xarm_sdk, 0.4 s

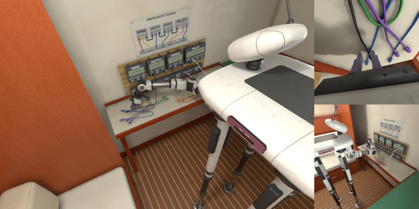R 769 403 822, 10 49 -87, -98 20 0, 25. Base. Camera -188 524 1705, 69 -24 -68, -42 -90 -11
arm.set_servo_cartesian([769.1, 402.8, 821.5, 179.9, 29.7, -101.6])
arm.set_gripper_position(190)
base.move(0.0, 0.0, 0.0)

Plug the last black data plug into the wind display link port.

arm.set_servo_cartesian([768.8, 409.5, 853.5, 179.4, 29.7, -97.8])
